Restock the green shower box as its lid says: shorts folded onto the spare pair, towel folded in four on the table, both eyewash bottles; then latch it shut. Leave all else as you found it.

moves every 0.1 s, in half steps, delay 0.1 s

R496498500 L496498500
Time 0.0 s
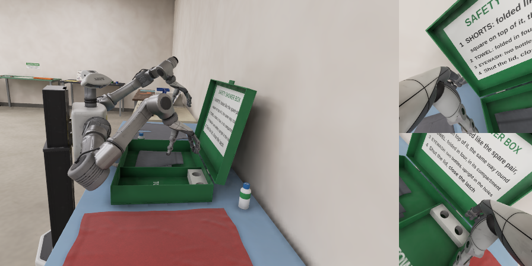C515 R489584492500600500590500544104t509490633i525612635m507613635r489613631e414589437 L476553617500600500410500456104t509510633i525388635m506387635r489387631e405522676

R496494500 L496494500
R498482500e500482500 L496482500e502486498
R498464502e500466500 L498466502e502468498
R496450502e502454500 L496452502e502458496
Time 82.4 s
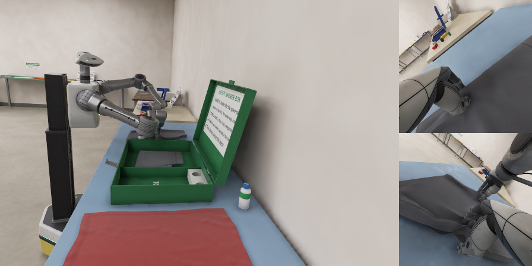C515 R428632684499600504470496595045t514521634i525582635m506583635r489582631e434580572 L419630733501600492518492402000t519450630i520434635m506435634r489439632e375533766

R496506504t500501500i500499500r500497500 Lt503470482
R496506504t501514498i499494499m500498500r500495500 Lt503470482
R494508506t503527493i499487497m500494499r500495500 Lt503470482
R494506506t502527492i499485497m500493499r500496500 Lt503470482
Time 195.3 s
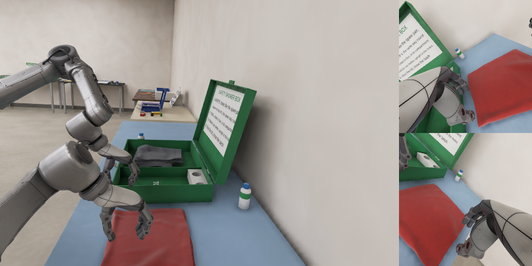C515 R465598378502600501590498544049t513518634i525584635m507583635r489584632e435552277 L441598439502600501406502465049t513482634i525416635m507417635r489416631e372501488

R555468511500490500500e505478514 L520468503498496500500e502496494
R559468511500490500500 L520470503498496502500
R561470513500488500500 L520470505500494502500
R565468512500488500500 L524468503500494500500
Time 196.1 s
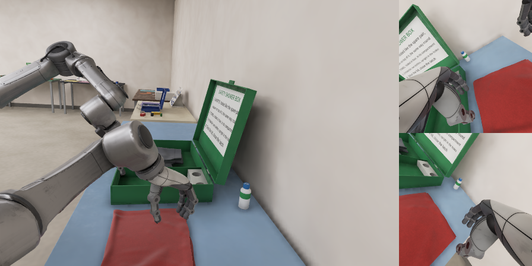C515 R491586383499600500582500557049t513518634i525584635m507583635r489584632e438545285 L451586440500600501409500458049t513482634i525416635m507417635r489416631e372498485

L496498500500500500500
R496498500
hold
hold
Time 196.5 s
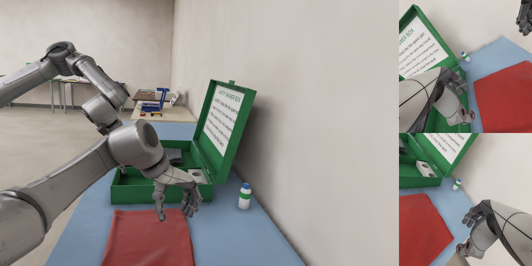C515 R493585383500600500582500558049t513518634i525584635m507583635r489584632e439545286 L452585440500600500410500457049t513482634i525416635m507417635r489416631e372498486

hold
L498500502
hold
hold
R478502497500490500500 L518500501500502500500
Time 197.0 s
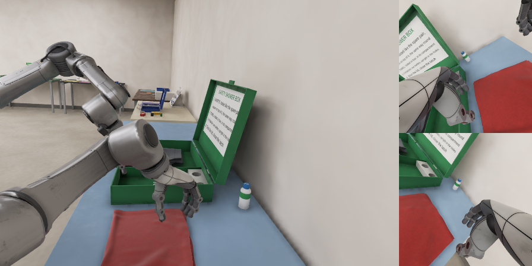C515 R493586383500600500582500557049t513518634i525584635m507583635r489584632e439545286 L452585440500600500410500457049t513482634i525416635m507417635r489416631e373498486

R455508493500482500500 L540504502500504500500t500501500i500499500m500499500r500499500
R449510491500478500500 L550506501500506500500
R451510491500478500500e489496477 L548506499500506500500t500501500
R452510493500478500500e489498477 L546506499500506498500t500501500m500499500
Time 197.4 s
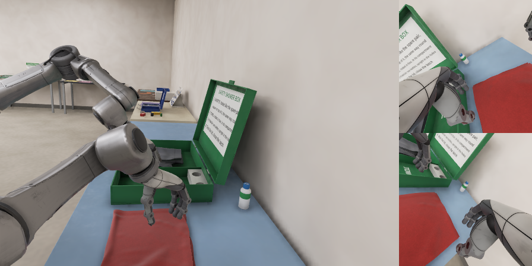C515 R485588382500600500574500568049t513518634i525584635m507583635r489584632e437546281 L461586440499600500408499460050t513482634i525416635m507416635r489415631e376501484

R452510493500480502500 L544508499500506498500t500501500i500499500r500499500
R454512495500480502500 L542510498500506498500
R456512497500478500500 L542512498498506500500t500501500m500499500r500499500
R458514496500478500500 L540512496498506500500
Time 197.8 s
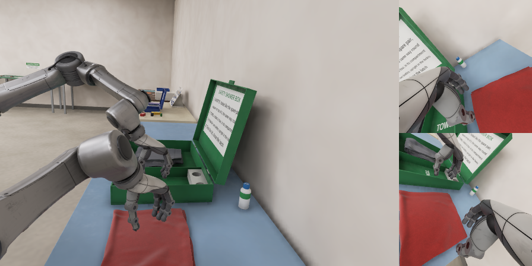C515 R475590381500600500562500578049t513518634i525584635m507583635r489584632e434546276 L471589439499600500407499464052t513483634i525415635m507415635r489414631e382506482

R460514496500478502500 L538512496500506498500t500501500i500499500r500499500
R462514498500478502500 L534512494500506498500
R464514500500480502500 L532512492500506498500t500501500m500499500
R466516500500480500500 L530514492500506498500
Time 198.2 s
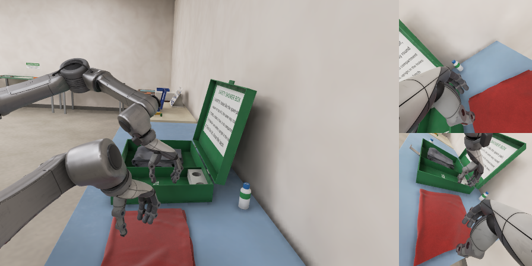C515 R467594380500600500549500587049t513518634i525584635m507583635r489584632e432547272 L479592438498600500405498469053t513484634i525414635m507414635r489414631e387512479

R468516500500480500500 L528514492500506498500t500501500i500499500r500499500
R470516502500478500500 L523514491500506500500
R472516504500478502500 L521514489498506500500
R475518509500480502500 L521518487
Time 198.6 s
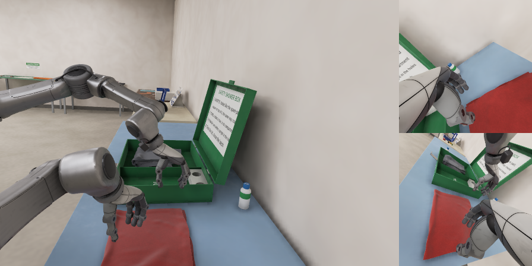C515 R461598380500600500534500594049t513518634i525584635m507583635r489584632e431548270 L485595436498600500404498473055t513485634i525413635m507414635r489413631e391517476

R473518518500482500500 L519520483500502498500
R471520526500482500500 L519522479500504498500
R470520534502480500500 L519522477500504500500
R470522542502480500500e520518533 L521524477
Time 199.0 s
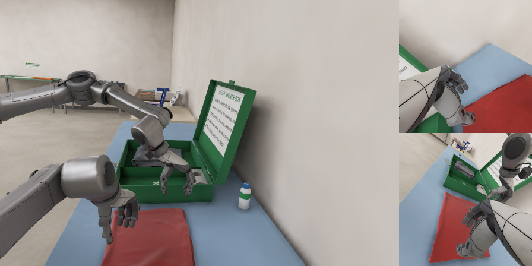C515 R455602384500600500521500598049t513518634i525584635m507583635r489584632e432551272 L490600432498600499403497476055t513485634i525413635m507414635r489413631e395522472

R470522544500482500500e522516539 L519526475500502498500t500501500m499499500
R471522546500482500500e523518545 L516528473500504498500
R473524548502480500500 L516528473500504500500m500499500e520532467
R475522548502480500500 L515526477500504500500
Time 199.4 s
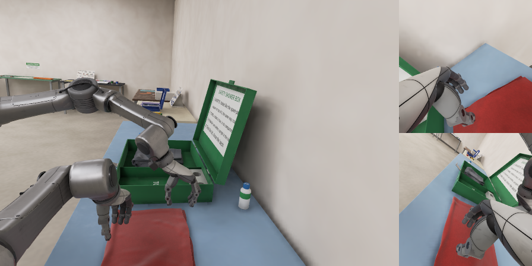C515 R449608394500600501506499600049t513518634i525584635m507583635r489584632e436554280 L495606426497600500403497478056t513485634i525413635m506413635r489413631e400528466

R474524544502482500500 L513528477i500499500r500499500
R478524539502482500500 L511530481500502498500
R482524535500480500500 L509528483500504498500
R486522529500482500500 L503526488500504500500
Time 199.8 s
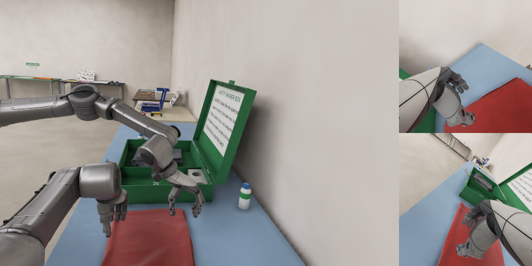C515 R445613402499600502492498600049t513518634i525584635m507583635r489584632e440559288 L498613421497600500402497480057t513486634i525413635m507413635r489412631e403533460

R487522523502484500500 L502524492
R491522515502490500500 L500522496
R492522508 L498524498
R494522506 L498524500
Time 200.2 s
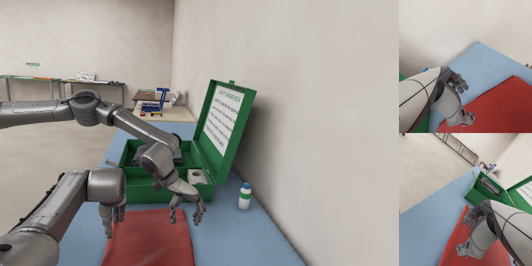C515 R443618407499600502482497598049t513518634i525584635m507583635r489584632e441562294 L499618420496600500402497481057t513486634i525413635m507413635r489412631e405538458

R494522508 L498524500
R496522508 L498522500
R496522506 L496520500
R496520502 L496520500
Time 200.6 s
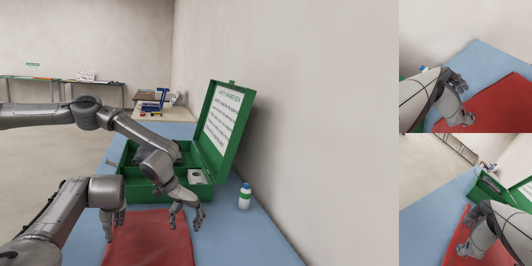C515 R443624408499600502482497598049t513518634i525584635m507583635r489584632e441566295 L500624419496600500402497481057t513486634i525413635m507413635r489412631e405541457

R496518502 L496520500
R496518502 L498518500
R496518502 L498516500
R498516500 L496516500
